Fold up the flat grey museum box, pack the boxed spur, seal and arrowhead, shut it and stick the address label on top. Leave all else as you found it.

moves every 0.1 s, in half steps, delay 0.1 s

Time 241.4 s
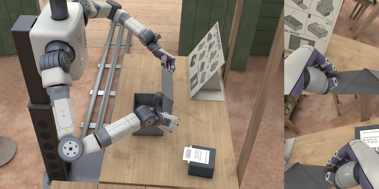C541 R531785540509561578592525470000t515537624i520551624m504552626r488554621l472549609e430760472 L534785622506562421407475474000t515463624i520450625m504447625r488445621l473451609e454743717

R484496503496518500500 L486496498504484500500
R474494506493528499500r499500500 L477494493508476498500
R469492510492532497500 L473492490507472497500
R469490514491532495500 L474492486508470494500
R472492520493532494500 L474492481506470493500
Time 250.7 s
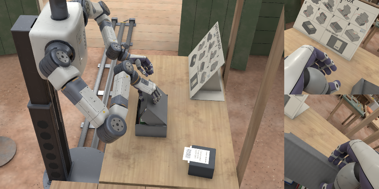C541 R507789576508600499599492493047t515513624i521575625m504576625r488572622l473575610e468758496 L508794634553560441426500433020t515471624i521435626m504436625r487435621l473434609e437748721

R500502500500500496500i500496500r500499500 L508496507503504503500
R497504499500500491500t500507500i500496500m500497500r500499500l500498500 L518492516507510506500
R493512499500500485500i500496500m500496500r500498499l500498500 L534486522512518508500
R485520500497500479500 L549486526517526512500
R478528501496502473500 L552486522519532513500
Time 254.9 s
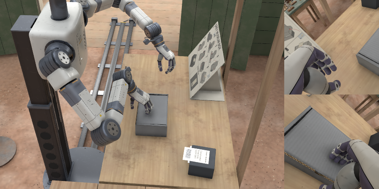C541 R496807579489599501599511492060t515509624i520584625m504583625r488585622l473587610e461765498 L529790636490598482413500549020t515471624i521435626m504436625r487435621l473434609e462724720

R497480499t500512500i501489500m500487500r500488500l500490500
R501456493499500498500t500512500i500489500m500487500r500488500l500490499
R517446457498502477500t500511500i500488500m500492500r500488500l500491499e499472459
R528460414495506456500t500509500i500494500m500494500r500494500l500491500e471462419
R536478384495508441500t500502500i500494500r500495500l500495500e442458395
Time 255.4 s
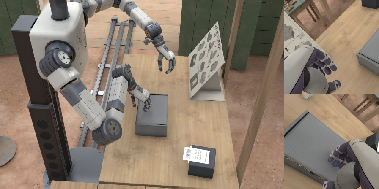C541 R498800574497600500600503492033t515522624i521571626m504569626r488570622l473575609e461761491 L529790636490598482413500549020t515471624i521435626m504436625r487435621l473434609e462724720

R538488379493508437500t500503500l500495500e426462398
R538496383493506437500m500499499e420464409
R538502387491506438500t501507499i500496499m500498499e423466425
R539510389491508438500t500502500i500499500m501500500e428472441
R540516391488508437500m500501500e439482460
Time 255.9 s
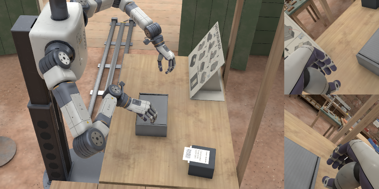C541 R509797546546588493588453487022t515528624i521565625m504565625r488567622l473569609e443753470 L529790636490598482413500549020t515471624i521435626m504436625r487435621l473434609e462724720

R540526396488506437500e455494479 L500500500
R542536397488506437500i500501500e471508494
R543546398488506437500e485524511
R541546408488506441500e498536525
R526532442492504460500e504530522
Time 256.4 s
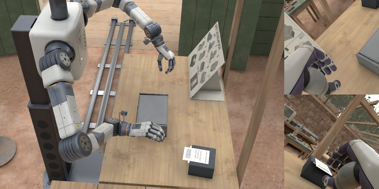C541 R520804520583554483552416489024t515528624i521566625m504567625r488567622l473569609e436755470 L529790636490598482413500549020t515471624i521435626m504436625r487435621l473434609e462724720

R511514475496502482500
hold
R500498500
hold
hold
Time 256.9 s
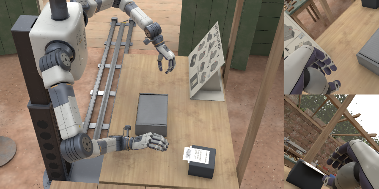C541 R523807515589542481541409491024t515527624i521566625m504567625r488567622l473569609e437757471 L529790636490598482413500549020t515471624i521435626m504436625r487435621l473434609e462724720

R538514491
R574526483
R595526478
R587518479
R568508484e536502521
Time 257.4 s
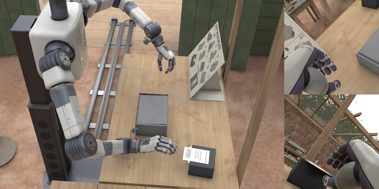C541 R536810511589542481541409491024t515527624i521566625m504567625r488567622l473569609e443760476 L529790636490598482413500549020t515471624i521435626m504436625r487435621l473434609e462724720

R546504490
R534502493
R530500493
R521500497
hold
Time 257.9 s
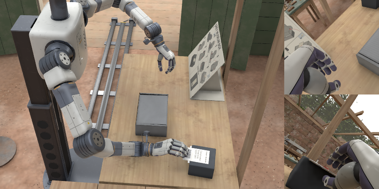C541 R547811509589542481541409491024t515527624i521566625m504567625r488567622l473569609e448760479 L529790636490598482413500549020t515471624i521435626m504436625r487435621l473434609e462724720

hold
R499500498
hold
Rt500505500i500495500m500496500r500494500l500495500
hold
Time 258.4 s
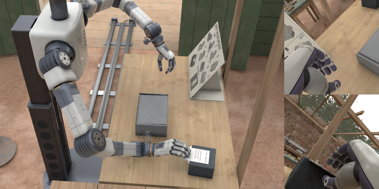C541 R547811509589542481541409491024t515527624i521566625m504567625r488567622l473569609e448760479 L529790636490598482413500549020t515471624i521435626m504436625r487435621l473434609e462724720

Rt500505500i500495500m500496500r500494500l500495500
Rt500505500i500494500m500495500r500494500l500495500
Rt500504500i500495500r500494500l500495500
Rt500504500i500494500m500495500r500494500l500495500
Rt500505500i500494500m500495500r500494500l500495500
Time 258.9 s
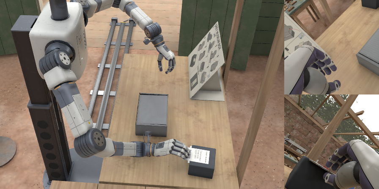C541 R547811509589542481541409491008t515535624i521558626m504559625r488557622l473560609e448760479 L529790636490598482413500549020t515471624i521435626m504436625r487435621l473434609e462724720

Rt500505500i500494500m500495500r500495500l500495500
Rt500505500i500495500m500495500l500495500
Rt500500499i500498499m500495500
Rt500505498i499495498m500500499r500498499l500495500
Rt501510496i499493497m500499499r500497499
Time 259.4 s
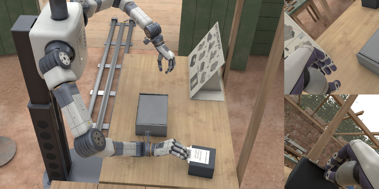C541 R547811509589542481541409491001t515538625i521554627m504554626r487552623l473554609e448760479 L529790636490598482413500549020t515471624i521435626m504436625r487435621l473434609e462724720

Rt502517494i499493497
Rt502517494m501498499
Rr501497499
Ri500493497
hold
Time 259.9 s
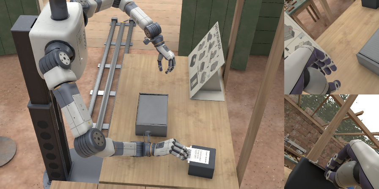C541 R547811509589542481541409491000t515539624i521551626m505553624r488551622l473550609e448760479 L529790636490598482413500549020t515471624i521435626m504436625r487435621l473434609e462724720

hold
Ri499493497
hold
R496500502
R488490503
R480478505
R470462507
R464434508 L497498493502506499500
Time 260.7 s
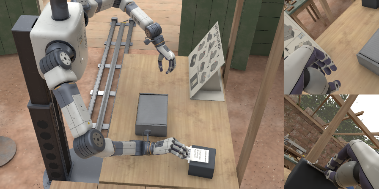C541 R545807510588542481541409491000t515541624i521550625m505554625r488550622l473550609e446758476 L529790636490598482413500549020t515471624i521435626m504436625r487435621l473434609e462724720

R464400508t502513495m500497498r500498499e474448448 L495498476503518497500
R457388522e475446450 L498500461505528496500
R446400549500498500500e478462466 L499502456506534495500
R438426586500494500500e490492492 L498500457508534494500
R444448612500492500500e508518516 L496500458508534494500
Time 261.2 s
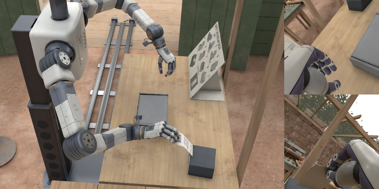C541 R533785519588543482542410492000t514540624i521550625m505554624r488548621l473550609e440749467 L528790628490599489425500567020t515471624i521435626m504436625r487435621l473434609e468725716

R451466627499492498500e523540536 L494500459506534495500
R454478634501492497500e531554552 L496500458506534493500
R453490632502492499500e529560562 L498500457506534493500
R450498629500492500500e527562571 L496500458506532493500
R445504629500492500500e522564580 L494500459503532492500
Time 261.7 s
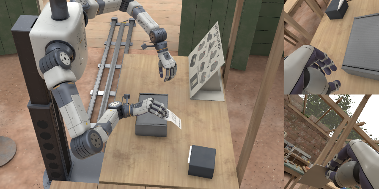C541 R521780550590542487542409494000t514540624i521550625m505554624r488548621l473550609e446761479 L527790618493600496447499585020t515471624i521435626m504436625r487435621l473434609e476726709

R443512630500492500500e519566588 L494500459503534492500
R444520627500492500500t503513496i500496498m500496499e513564595 L496500458503534492500
R444528627500492500500e507562600 L496500458503534492500
R458526599e501546583 L497500466501526493500
R476516557
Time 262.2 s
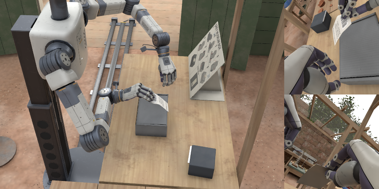C541 R508784580590542492542409496000t515540624i521550625m504554625r488548621l473550609e449776501 L526790608499600500471500596020t515471624i521435626m504436625r487435621l473434609e482727702

R492504517
L500500500500500500500
R501500497500498500500
L500500500
R500500500
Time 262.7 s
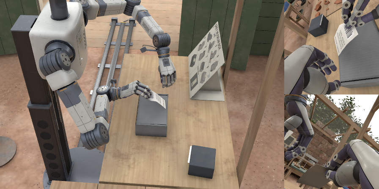C541 R507785582590542493542409497000t515540624i521550625m504554625r488548621l473550609e449777503 L526790608500600500473500596020t515471624i521435626m504436625r487435621l473434609e482727702

R499504498500502500500 L497500495
R495522489500510500500t504513495m500496498 L495502465
R493542481500516500500 L490508430
R494548483 L486516407500502500500
R498542490500506500500 L487522405
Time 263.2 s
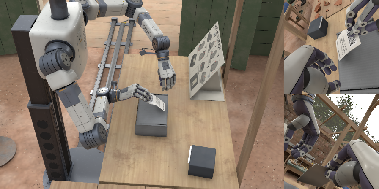C541 R506790579590542487542409494000t515540624i521550625m504553625r488548621l473550609e447778504 L525791600500600500473500596020t515471624i521435626m504436625r487435621l473434609e485729698

R490536498 L487530409
R482534504 L487536420
R478534504 L488540437
R479534503e468518508 L491540456
R483536501e468516508 L494540468e507518468
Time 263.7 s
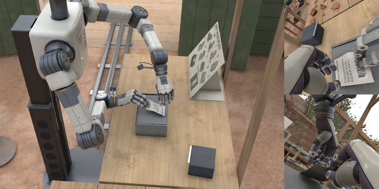C541 R502799579590542486541409494000t515540624i521550625m504553625r488548621l473550609e442781507 L522800580500600500474500597020t515471624i521435626m504436625r487435621l473434609e492737680

R485536500 L495540476
R492524502 L500534485
L499530494
L500520500
L498514501m500500501
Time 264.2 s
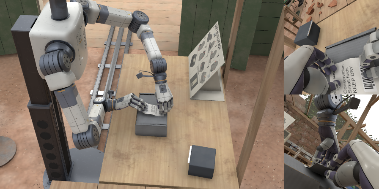C541 R501804579590542486542409494000t515540624i521550625m504553624r488548621l473550609e438783508 L521807576500600499474501597020t515471624i521436625m504436624r487435621l473434609e493740676

L499510503
L499510503503500501500m500499501
hold
hold
L502500499500500500500m501498501
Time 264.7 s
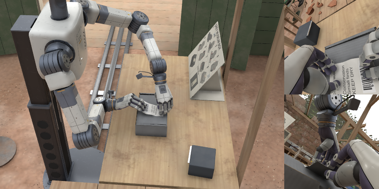C541 R500804579590542486542409493000t516540624i521550626m504552624r488548621l473550609e438783508 L521807576500600500474500597020t515471624i521436625m504437625r487435621l473434609e493740676

hold
hold
Lm500498501
hold
Rt502509497i500499500m500498499 Lt500502500i500498500m499495501r500498500l500497500
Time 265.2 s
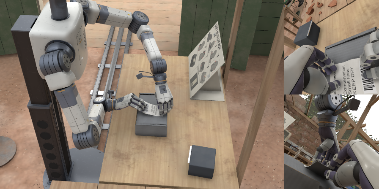C541 R500804579590542486542409493000t516540624i521550626m504552624r488548621l473550609e438783508 L522807576500600500474501597020t515471624i521436625m505436625r487435621l473434609e493740676

Rt500502500m500499500
Rt500498500i500501500m500502500r500502500l500502500 Li500498500m499495501
Rt500496500i500503501m500504500r500504500l500504500 L500502500m500496500
Rt500493500i500508501m500507500r500510500l500507500
Rt500491500i500514501m500507501r500508500l499510500
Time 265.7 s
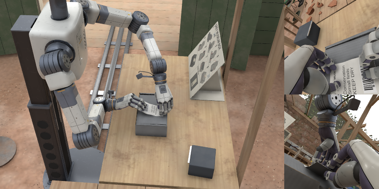C541 R500804579590542486542409494003t515537624i521553626m504556624r488552621l473554609e438783508 L521807576500600499474501597025t515473624i521433625m504432625r487433621l473431609e493740676

Rt500491500i500510500r500508500l500507500
Rt500493500r500506501l500507500
Ri500501498m500501500
Lt500501500m500500501
hold
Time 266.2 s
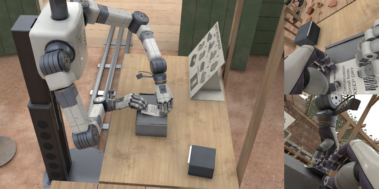C541 R501804579590542486542409494019t515527624i521562626m504561625r488561622l473563609e438783508 L521807576500600500474501597025t515473624i521433625m504431625r487433621l473431609e493740676

R500498500t499501499
R500498500502500504500 Lm500500501
R502496499502500510500t499502499 Lm500501500
R502498499503500516500t499502500
R502496499503500521500
